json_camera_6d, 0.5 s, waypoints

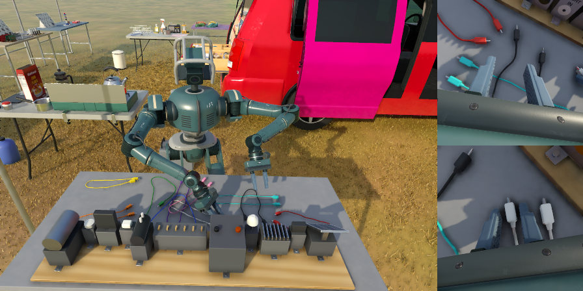R 2 316 1167, 55 82 16, -46 46 -76, 27. L 191 186 1193, 14 98 -13, -97 11 -21, 42. Base. Camera 894, 2 -85 -52
{"right": {"position": [0.002, 0.316, 1.167], "rotation": [0.697, -0.345, -0.629, -0.459, 0.459, -0.761], "gripper": 0.027}, "left": {"position": [0.191, 0.186, 1.193], "rotation": [0.196, -0.153, -0.969, -0.971, 0.109, -0.214], "gripper": 0.042}, "base": [0.000, 0.000, 0.000]}

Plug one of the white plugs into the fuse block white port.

{"right": {"position": [0.001, 0.319, 1.169], "rotation": [0.699, -0.340, -0.629, -0.460, 0.460, -0.759], "gripper": 0.000}, "left": {"position": [0.191, 0.186, 1.193], "rotation": [0.197, -0.152, -0.969, -0.971, 0.109, -0.214], "gripper": 0.042}, "base": [0.000, 0.000, 0.000]}
